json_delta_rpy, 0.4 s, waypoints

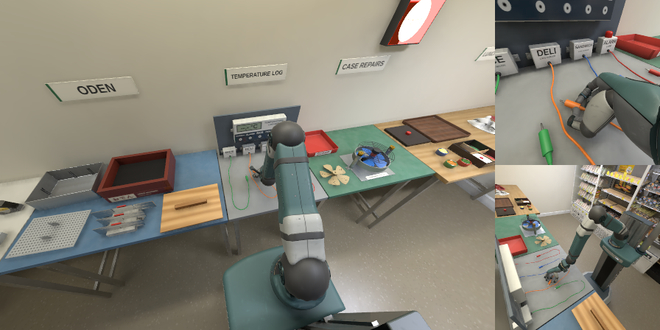R 638 -70 -2, 44 41 -80, 63 -77 -5, 1, tips 18 34 105, 18 58 108, 6 43 68. Base. Camera 16 152 794, 65 -18 -74, -26 -97 0

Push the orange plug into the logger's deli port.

{"arm": {"position": {"x": -0.3, "y": -4.5, "z": 46.8}, "rotation": {"roll": 0.0, "pitch": 0.0, "yaw": -0.3}, "grip": 0.00, "thumb": {"thumb_x": 0.9, "thumb_y": 7.0, "thumb_z": -2.9}, "index": {"index_x": 2.0, "index_y": -10.2, "index_z": -4.7}, "middle": {"middle_x": 0.0, "middle_y": 0.0, "middle_z": -4.0}}}
